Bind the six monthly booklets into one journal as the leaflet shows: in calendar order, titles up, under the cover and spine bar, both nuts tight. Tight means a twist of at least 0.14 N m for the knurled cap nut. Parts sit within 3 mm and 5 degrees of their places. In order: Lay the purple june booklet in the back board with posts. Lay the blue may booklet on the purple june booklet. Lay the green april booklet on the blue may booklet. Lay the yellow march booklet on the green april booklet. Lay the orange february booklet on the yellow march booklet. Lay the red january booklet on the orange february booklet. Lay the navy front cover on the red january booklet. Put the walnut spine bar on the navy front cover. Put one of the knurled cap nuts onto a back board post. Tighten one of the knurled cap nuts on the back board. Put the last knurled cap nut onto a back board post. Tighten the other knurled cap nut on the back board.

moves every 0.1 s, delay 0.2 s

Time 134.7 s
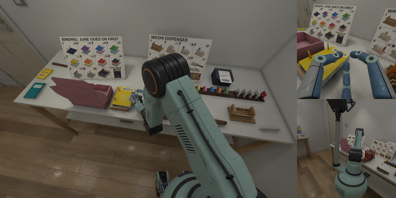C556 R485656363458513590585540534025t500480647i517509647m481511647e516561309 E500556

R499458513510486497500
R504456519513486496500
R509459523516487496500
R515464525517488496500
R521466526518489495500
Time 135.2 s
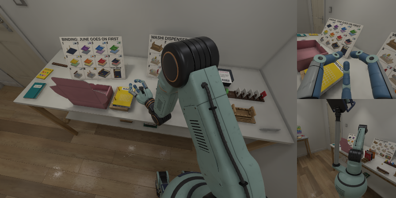C556 R484636368439502580577528558024t500480647i517510647m482510647e530549308 E500556

R526469526519491493500
R529473524519492492500
R532478522518492491500
R535482520517493490500
R539487518518493489500
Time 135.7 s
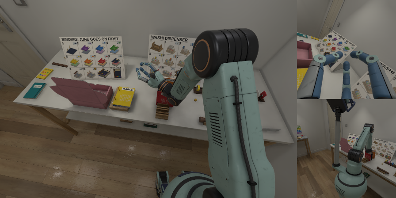C556 R495618381425486564565497576024t500480647i517510647m482510647e548546311 E500556

R541491515517493488500
R542496511516494487500
R544500509516494486500
R545505507514494485500
R544510504513495484500
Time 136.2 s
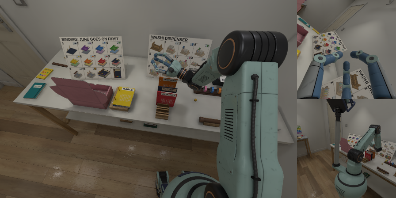C556 R516612389414485548550459576024t500480647i517510647m482510647e565548313 E500556

R544515500512494484500
R544520498511493484500
R541524496510493484500
R539529493509493483500
R534535489507493483500
